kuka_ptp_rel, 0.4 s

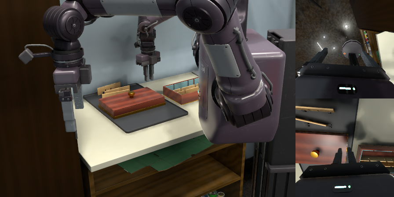R joints 10 125 -45 93 -56 32 -43, 284 -641 104, 0 0 -100, -78 -63 0, 18. L joints 159 27 -140 96 -81 55 135, 464 227 330, 0 0 -100, 0 -100 0, 110. Torso joints 702. Base. Camera 299 992 682, 0 -92 -39, -100 2 -4

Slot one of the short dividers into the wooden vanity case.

R: PTP_REL {A1 -11.96, A2 -1.04, A3 10.17, A4 -5.31, A5 1.20, A6 3.01, A7 -13.31}
